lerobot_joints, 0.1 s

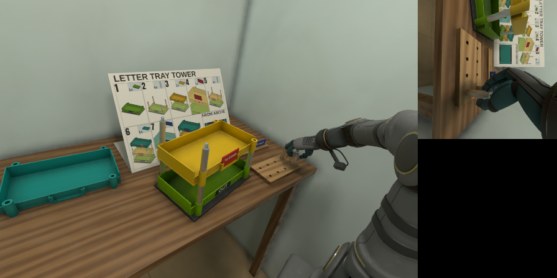R joints 97 -7 28 122 58 48 -133, 305 -326 63, 18 -50 -85, 94 33 0, 20, tips 13 23 104, 19 56 105, 5 55 105. Torso joints 326. Camera 172 360 450, 52 -68 -51, -75 -66 12
{"j1.pos": 96.9, "j2.pos": -7.1, "j3.pos": 28.1, "j4.pos": 121.5, "j5.pos": 57.9, "j6.pos": 47.7, "j7.pos": -133.3, "grip.pos": 25, "thumb_x.pos": 13.1, "thumb_y.pos": 22.9, "thumb_z.pos": 104.3, "index_x.pos": 18.5, "index_y.pos": 55.9, "index_z.pos": 104.8, "middle_x.pos": 5.0, "middle_y.pos": 55.2, "middle_z.pos": 104.7, "t1.pos": 326.1}

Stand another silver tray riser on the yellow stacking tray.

{"j1.pos": 96.9, "j2.pos": -7.1, "j3.pos": 28.1, "j4.pos": 121.5, "j5.pos": 57.9, "j6.pos": 47.7, "j7.pos": -133.3, "grip.pos": 16, "thumb_x.pos": 13.1, "thumb_y.pos": 27.9, "thumb_z.pos": 104.3, "index_x.pos": 18.5, "index_y.pos": 52.9, "index_z.pos": 104.9, "middle_x.pos": 4.0, "middle_y.pos": 50.2, "middle_z.pos": 103.7, "t1.pos": 326.1}
